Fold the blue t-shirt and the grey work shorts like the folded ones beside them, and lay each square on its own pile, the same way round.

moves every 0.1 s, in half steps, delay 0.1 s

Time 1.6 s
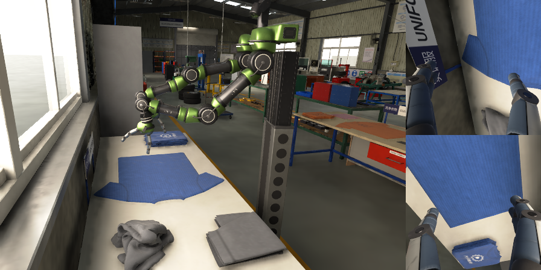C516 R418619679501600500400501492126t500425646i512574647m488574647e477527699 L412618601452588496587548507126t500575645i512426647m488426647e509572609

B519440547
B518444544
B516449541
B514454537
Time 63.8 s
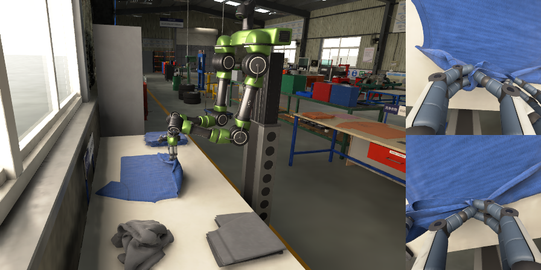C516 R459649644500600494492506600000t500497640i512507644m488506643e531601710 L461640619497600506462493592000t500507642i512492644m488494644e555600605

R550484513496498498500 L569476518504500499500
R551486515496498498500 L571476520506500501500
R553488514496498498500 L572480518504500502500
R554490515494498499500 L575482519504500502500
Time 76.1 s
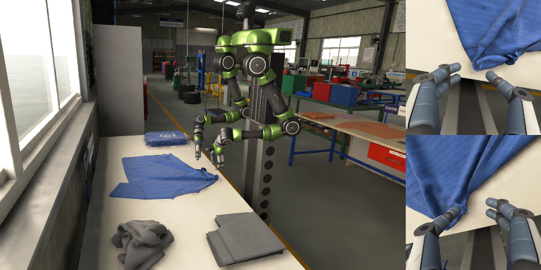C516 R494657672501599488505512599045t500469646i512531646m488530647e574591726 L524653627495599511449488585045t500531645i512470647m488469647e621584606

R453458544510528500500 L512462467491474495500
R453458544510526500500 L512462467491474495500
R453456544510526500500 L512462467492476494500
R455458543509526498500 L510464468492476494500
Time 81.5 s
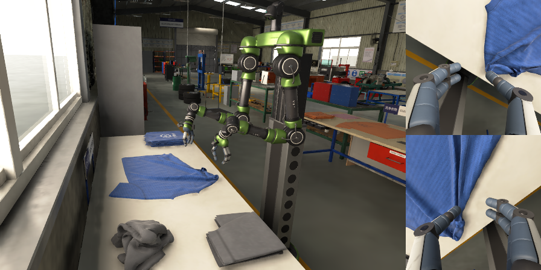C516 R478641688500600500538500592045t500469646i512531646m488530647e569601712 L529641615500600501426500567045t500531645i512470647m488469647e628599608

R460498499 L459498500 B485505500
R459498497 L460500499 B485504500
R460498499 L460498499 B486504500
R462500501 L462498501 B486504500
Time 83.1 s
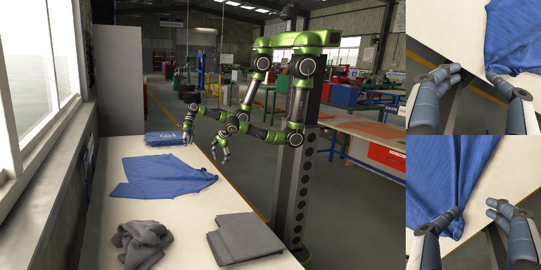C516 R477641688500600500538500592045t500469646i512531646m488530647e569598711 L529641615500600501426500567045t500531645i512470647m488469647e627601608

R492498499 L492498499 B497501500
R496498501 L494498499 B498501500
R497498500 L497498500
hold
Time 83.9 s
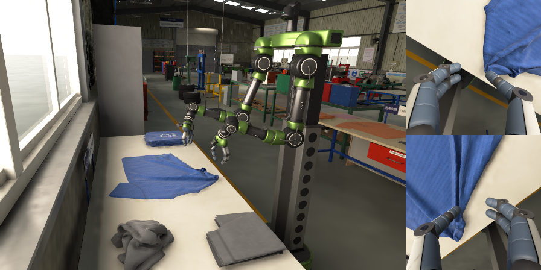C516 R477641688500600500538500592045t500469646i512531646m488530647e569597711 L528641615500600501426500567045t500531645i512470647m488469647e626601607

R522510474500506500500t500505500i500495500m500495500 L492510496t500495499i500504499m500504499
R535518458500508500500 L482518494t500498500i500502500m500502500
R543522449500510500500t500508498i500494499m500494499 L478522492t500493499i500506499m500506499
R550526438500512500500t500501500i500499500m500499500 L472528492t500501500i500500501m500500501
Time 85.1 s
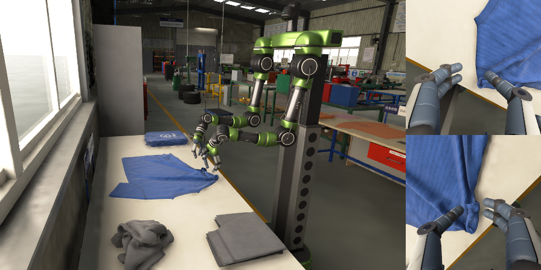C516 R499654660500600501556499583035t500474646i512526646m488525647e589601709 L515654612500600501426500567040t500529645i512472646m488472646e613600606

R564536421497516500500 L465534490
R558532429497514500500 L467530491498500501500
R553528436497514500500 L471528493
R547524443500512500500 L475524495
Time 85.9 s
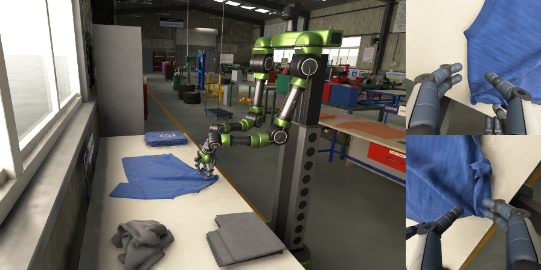C516 R514663640500600500567500574035t500474646i512526646m488525647e592601709 L506663609500600500426500567040t500529645i512472646m488472646e604598605

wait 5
L503498500
hold
hold
R501504502 L501504502
R501510502 L498510504
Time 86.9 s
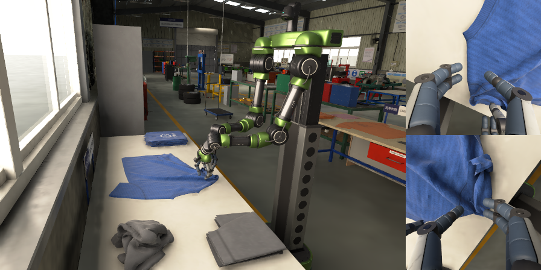C516 R514663640500600500567500574035t500474646i512526646m488525647e592601709 L505663609500600500426500567040t500529645i512472646m488472646e604598605

R500518503500498500500 L496520508
R498524504 L492528512
R498532507500496500500 L490536513
R496538508 L489542515
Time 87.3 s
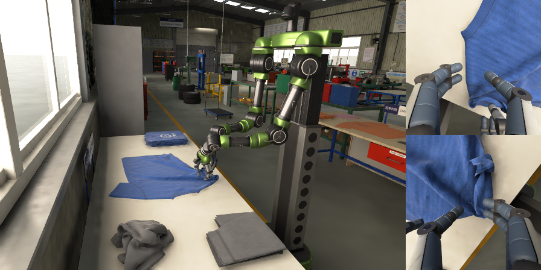C516 R514666640500600500567500575035t500474646i512526646m488525647e591601708 L504667610500600500426500567040t500529645i512472646m488472646e602597606

R496540508498496501500 L486544514
R495540507498496501500 L484544516
R497538505500496500500 L487542516
R497536505500496500500 L489540515
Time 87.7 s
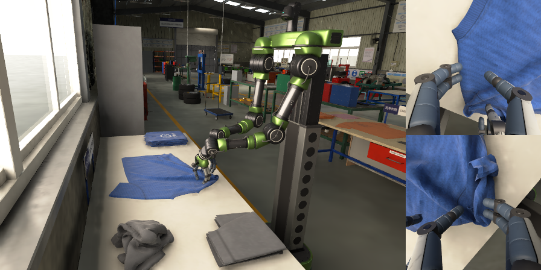C516 R513673641500600500565500576035t500474646i512526646m488525647e591601708 L502674613500600500426500567040t500529645i512472646m488472646e598596606

R498528504500496500500 L490532510
R498522504 L494524508
L497512505
hold
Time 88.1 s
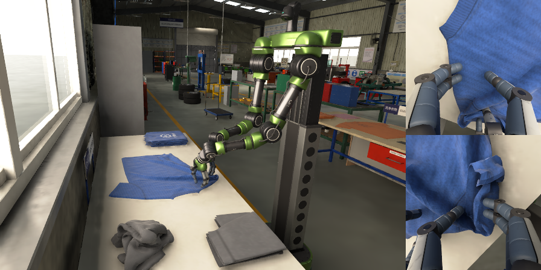C516 R513677642500600500564500577035t500474646i512526646m488525647e590601707 L500679614500600500426500567040t500529645i512472646m488472646e595594606

hold
hold
Rt500502500i500498500m500498500
Rt500506498i500496499m500496499
Rt500512496i500491498m500491498 Lt500500501
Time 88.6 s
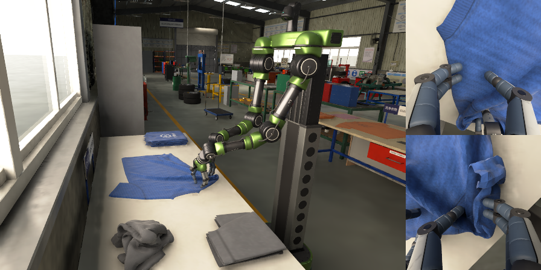C516 R513678642500600500563500577031t500476645i512524646m488524646e590601707 L500679615500600500426500567040t500529645i512472646m488472646e595594606

Rt500499500i500499500m500500501
Rt500498502i500500501m500500501 Lm500500501
Rt500501501i500499501m500498500
Rt500511497i500493498m500492497
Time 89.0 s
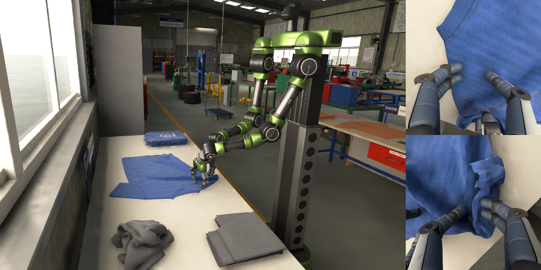C516 R513678642500600500563500577026t500479645i512521646m488521647e590601707 L500679615500600500426500567040t500529646i512472646m488472647e595594606

Rt500519492i500486495m500485495 Li500500501
Rt500519491i500484494m500484494 Lt500501500
Rt500512495i500489497m500489497
Rt500504500
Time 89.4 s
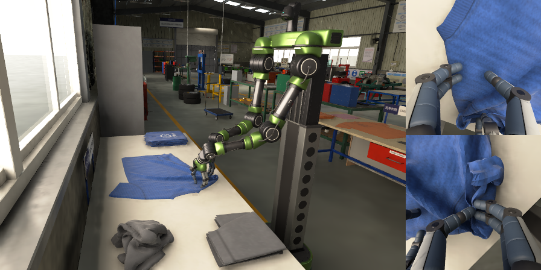C516 R513678642500600500563500577000t500497638i512507641m488507642e590601707 L500679615500600500426500567040t500529646i512472647m488472647e595594606

Rt500500502i500499501m500497500
Rm500497500 Lm500500499
Rt500500501i500499501m500498500
Rt500501500i500498500m500497500
Rt500511495i500490496m500490496 Li500500499
Rt500518489i500484492m500483492
Rt500518489i500484492
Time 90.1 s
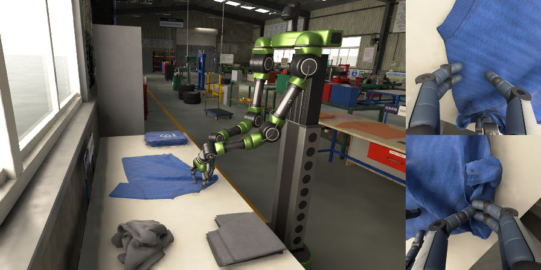C516 R513678642500600500563500577000t500498639i512505643m488504643e590601707 L500679615500600500426500567040t500529646i512472647m488472646e595594606

Rm500484492
Lt500500499
Rt500516490i500485493
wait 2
Rt500517490i500485492m500485492 Lt500499500i500501500m500501500
Lt500494499i500504499m500504499
Lt500490498i500508499m500508499
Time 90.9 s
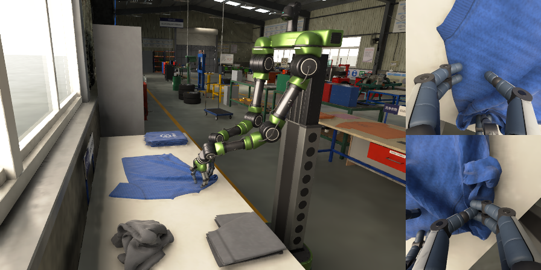C516 R513678642500600500563500577000t500500639i512503643m488502643e590601707 L500680615500600500426500567037t500528645i512473646m488473646e595594606

Rt500517489i500484491m500484491 Lt500491498
Lt500496500
hold
Li500500501m500500501
R503498500 Lt500501501
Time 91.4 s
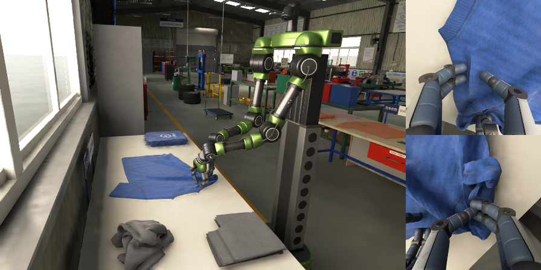C516 R513678642500600500563500577000t500500639i512503643m488502643e590601707 L500680615500600500426500567025t500521645i512479646m488480646e595594606

hold
Lt500501501
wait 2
R503494500500498503500 L502500499t500501500
R506488501498498504500 L502500496i500499500m500499500
R507482502497496505500 L502500493t500502501i500498501m500498501
R508476504495496507500 L504500492t500502501
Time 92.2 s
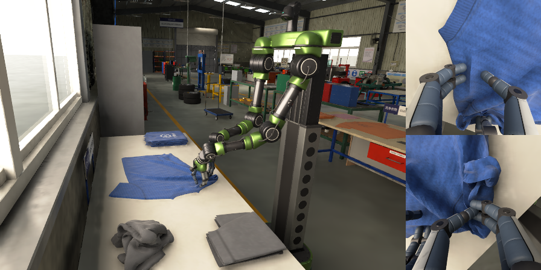C516 R513677642499600499563502578000t500500639i512503643m488502643e591601708 L500680614500600500426500567026t500522645i512479646m488479646e595594606

R511476504495496509500 L505500491i500498501m500497501
R513474503493496511500 L505500488t500502500i500498500
R514476504493494511500 L505500488i500498500
R517476504493494511500 L504500486m500498500
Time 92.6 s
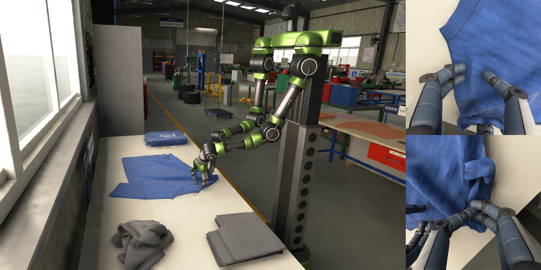C516 R514673642494600496561507579000t500500639i512503643m488502643e594601711 L500679613500600500426500567029t500524646i512478646m488478647e595594606

R518478506493494511500 L504500486i500498501m500498500
R519480508493494511500 L504500486
R522482508493494511500 L505500488
R523484509493494511500 L507502486t500499500
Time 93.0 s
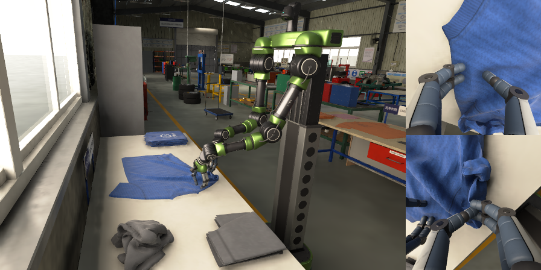C516 R517670643488599492557514581000t500500639i512503643m488502643e600601716 L501679610500600500426500567031t500525646i512477647m488477646e595594605

R525486508493494511500 L507502486
R527488511495494509500 L504502486
R526490510495496509500 L505502488
R525492511495496509500 L504502489
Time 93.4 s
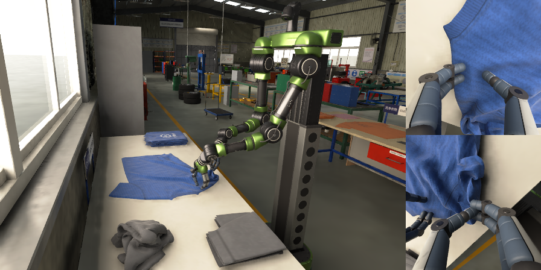C516 R521668645483598488554519582000t500500639i512503643m488502643e605601720 L501680608500600500426500567030t500524646i512478647m488477646e596595604

R523494509494496508500 L505502491
R520496509495496507500 L504502492i500497501
hold
R508498504
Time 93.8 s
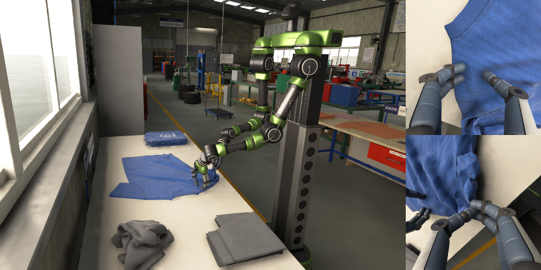C516 R524667646479597485551524583000t500500639i512503643m488502643e609600723 L502680607500600500426500567030t500524646i512478647m488477646e596595604

Lm500499501
Lt500499500
hold
R503500500
hold
R507500502500498503500
R509500505499496506500 L503502497i500497501
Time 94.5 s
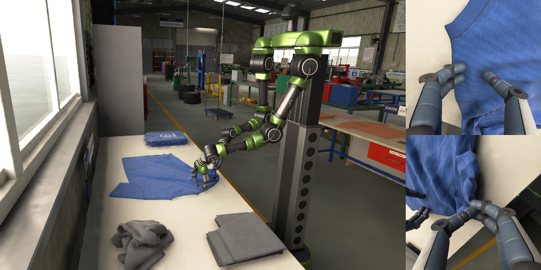C516 R524667646479597485551524583000t500500639i512503643m488502643e609600724 L502679607500600500426500567029t500524646i512477647m488477647e596595604

R514500507498494507500
R516500507499492508500 Li500496500
R518500509499490508500 L503502497
R519500510498490510500 L502502496
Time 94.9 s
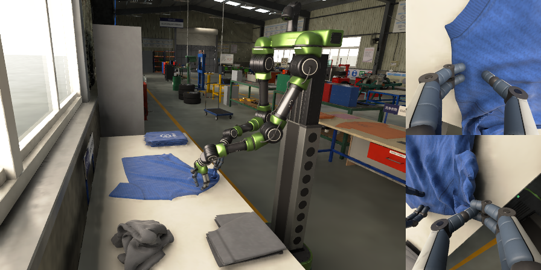C516 R526667647476596484547526584000t500500639i512503643m488502643e612599726 L502679607500600500426500567030t500524646i512476646m488477647e596595604

R521502513498488510500 L503502495
R523502512497488513500 Lt500501500i500499501
R523504512497486513500 L503502495
R523504512497486513500
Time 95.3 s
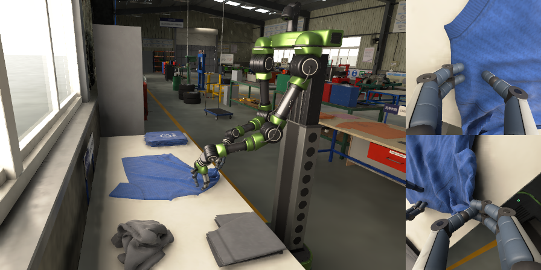C516 R528667649472594481541529586000t500500639i512503643m488502643e615598728 L502680606500600500426500567030t500524646i512475646m488477647e596595604

R521504513497488513500 L503502495i500499501
R523504515497488513500 L502502496i500499501m500498500
R521506513497488513500i500485492 L502502496t500499500i500499501
R521506513497488513500 L502502496
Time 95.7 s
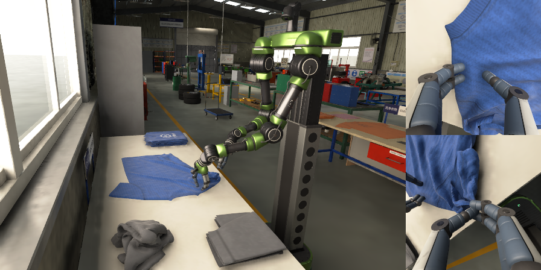C516 R532668651467592477532533589000t500501639i512502643m488502643e620596732 L502680605500600500426500567031t500525646i512477647m488477647e596595603

R521508513499488511500t500492507i500503504m500502504 L502502496
R519508513499488511500 L502502496
R519508513499488511500t500495505i500501502 L502502496
R515508511498490510500t500506497i500492496m500492496 L502502496
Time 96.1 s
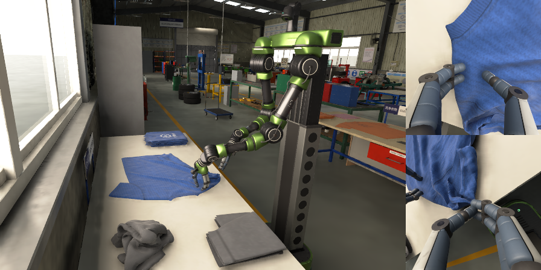C516 R535669653463589474523536590000t500497644i512505646m488504647e623595734 L502680605500600500426500567030t500524646i512477647m488476646e596595603

R513508510499492508500t500503499i500495498m500495498 L502502496
Rt500498501i500498500m500499499
Rt500498501 Lm500500501
Rt500498501i500499500
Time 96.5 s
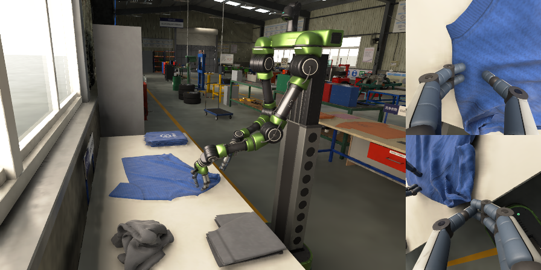C516 R537671655460587472518537591000t500498643i512504646m488503646e625594735 L502680604500600500426500567030t500524646i512477647m488476646e596595603

R503498500m500500499
Rt500498500i500499499
hold
Rm500499500 L502498499m500499500
R500500500
hold
L501500502i500498500
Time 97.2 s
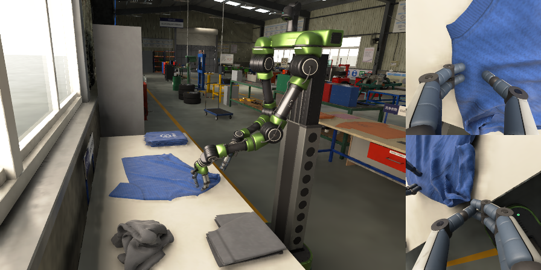C516 R537671655460587472518537591000t500497643i512504646m488503646e625594735 L502679604500600500426500567030t500524646i512477647m488477647e596595603

hold
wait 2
R498494494502498499500t500497501i500500499m500501500
R494488489502498496500t500491502i500506501m500508501 Li500499500m500500499
R489480486502498493500t500483502i500514501m500516501
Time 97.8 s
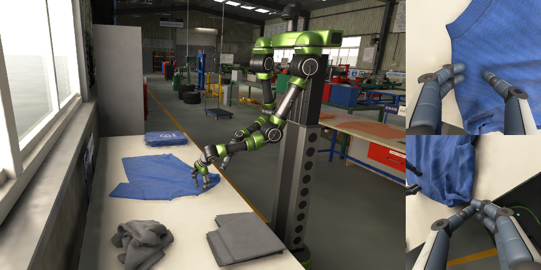C516 R536670654460587472517537591000t500496643i512504646m488503646e625594735 L502679604500600500426500567031t500524646i512476647m488476647e596595603

R486478483504498492500t500481502i500517501m500518501 Lm500501500
R482478481505496491500t500488500m500513500 L502500499
R481480480505496491500t500494500 Li500500501
R477480478507496489500t500499500m500502500 Li500501500
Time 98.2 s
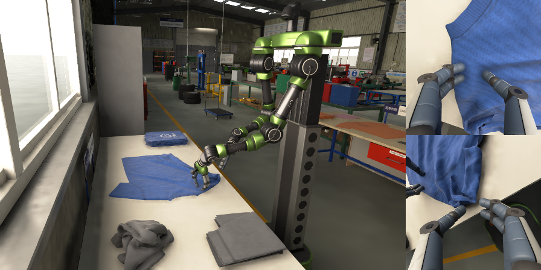C516 R533667651465590473517534592027t500477645i512521647m488522647e622596732 L502679604500600500426500567030t500524646i512476647m488477647e596595603

R475484476505496488500
R471488474507494486500
R467494473507494486500
R462500469507494486500t500501500i500499499m500499499
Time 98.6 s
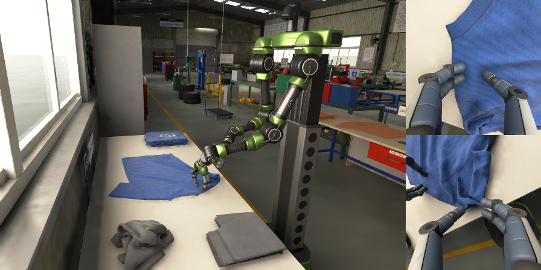C516 R529665647473593476517529594028t500477645i512522647m488522647e616598727 L502679604500600500426500567030t500524646i512477646m488477647e596595603

R458504467507494486500 L503502500
R456508466507494486500
R456510466507494486500
R463514471507494486500
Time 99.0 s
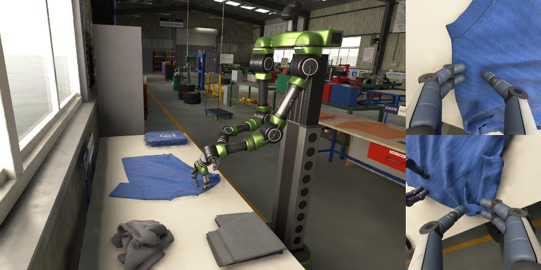C516 R522666642480596479516525596026t500478645i512521646m488521646e606601719 L502680604500600500426500567030t500524646i512477646m488477647e596595603

R472516476507494486500 Lm500499500
R483520486507496486500
R490522490505496488500 L501502502
R493524495505496488500 Li500499501
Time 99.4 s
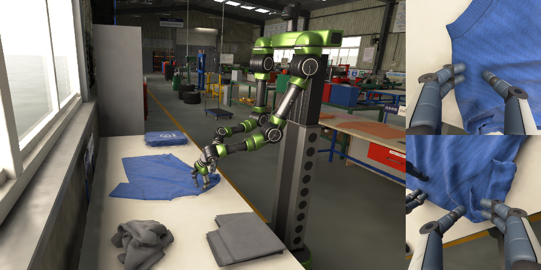C516 R519670639488598482515520597026t500478645i512521646m488521646e598601714 L502680604500600500426500567030t500524646i512477646m488477646e596595603

R496526495505494488500
R497528497505496491500
R500530497505496491500 L503504500
R499528498504496492500 Lt500501500
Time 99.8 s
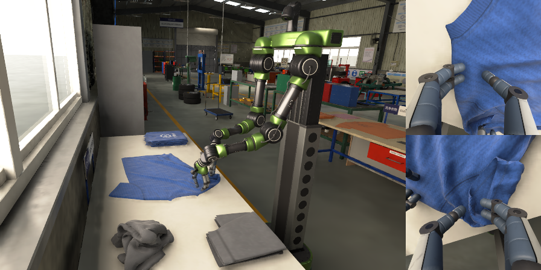C516 R518674638494599485514516598026t500478645i512521646m488521646e594601711 L502680604500600500426500567030t500524646i512477647m488477646e596595603

R500526500504496492500 Lm500500501
R500518500
hold
hold
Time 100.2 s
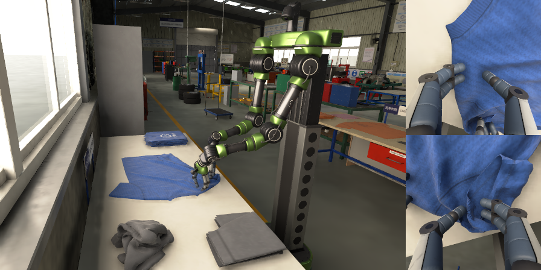C516 R518678638498599486513514598026t500478645i512521646m488521646e591601709 L502680604500600500426500567030t500525646i512477647m488477647e596595603

hold
Lt500500499
Lm500499500
Rt500502500i500498500m500498500 Lt500499500
R502498499t500509497i500494498m500494498
R502500496t500519492i500486495m500486495
R501500494t500527486i500479491m500478491
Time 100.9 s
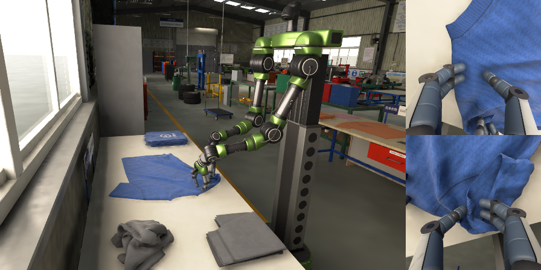C516 R518678638498599486513514598011t500487642i512515644m488515644e591601709 L502680604500600500426500567030t500524645i512477647m488477646e596595603

R501500494t500523487i500481492m500480492
R501498494t500514493i500486495m500486495
R501498494t500513495i500488496
R501498494i500488496
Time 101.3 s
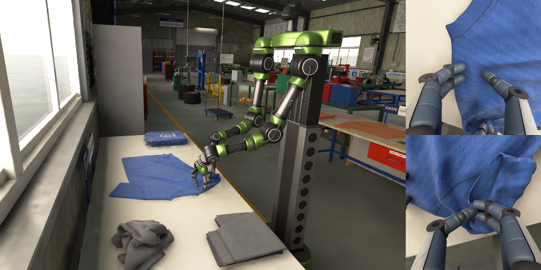C516 R518678637498599486513514598000t500496639i512507642m488507643e590601708 L502680604500600500426500567030t500524645i512477647m488477646e596595603

R499498493t500514493i500486494m500486494 Li500499500
Rt500516491i500484493m500484493
R501500494t500517490i500483492m500483492
Lm500499501
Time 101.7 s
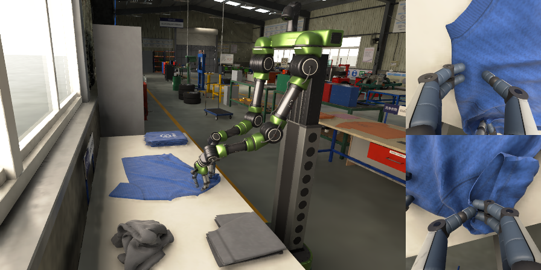C516 R518678636498599486512514598000t500497640i512507643m488507643e590601708 L502680604500600500426500567030t500524645i512477646m488477646e596595603

Rt500518490i500483492
Rm500483492 Lt500501500
hold
R500498500t500518489i500482491m500482491
Rt500519489
Li500500501
Lt500499500
Rm500481491
Rt500519488
Rm500481490
R503492500498500504500i500481490
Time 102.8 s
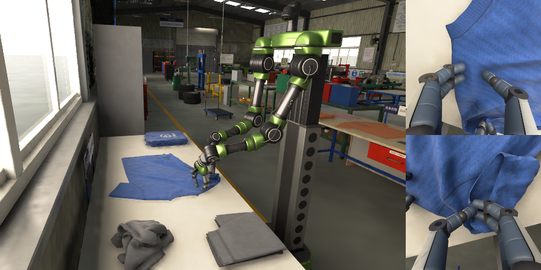C516 R518678636498599486513514598000t500497640i512507644m488506644e589601708 L502680604500600500426500567030t500524645i512477647m488477647e596595603

R506486501498500507500
R508478504497500513500
R509474505496500517500
R514472507494500518500
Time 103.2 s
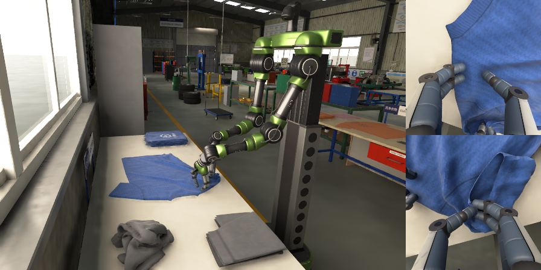C516 R518675636493599485512516598000t500497640i512507644m488506644e593601710 L502680604500600500426500567030t500524645i512477647m488477647e596595603

R515472506492500519500
R518472509494500521500
R520474509494500521500
R523476512494500521500 Li500499500
